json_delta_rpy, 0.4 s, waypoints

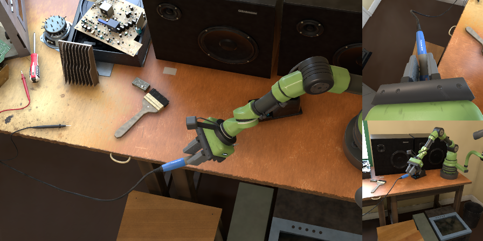R 455 210 183, 67 42 -61, 54 -84 0, 22. Camera 208 779 1516, 20 -43 -88, -96 -25 -10

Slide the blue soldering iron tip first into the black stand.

{"arm": {"position": {"x": 0.7, "y": 0.7, "z": 0.5}, "rotation": {"roll": 0.0, "pitch": 0.0, "yaw": 0.4}, "grip": 0.00}}
